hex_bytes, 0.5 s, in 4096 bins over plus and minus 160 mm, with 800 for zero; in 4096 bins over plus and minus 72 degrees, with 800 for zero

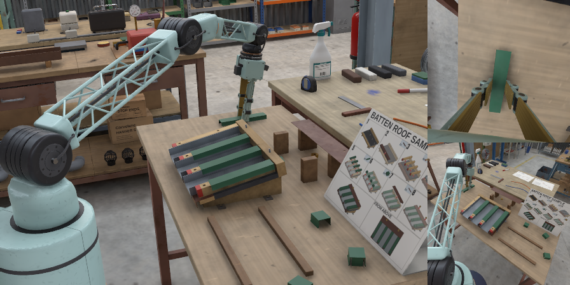R 78 792 2195, -16 98 -5, 30 0 -95, 37. Base. Camera 816, -2 38 92, 100 6 0

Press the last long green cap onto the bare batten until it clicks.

72A8C368D80081280ED8C800800800
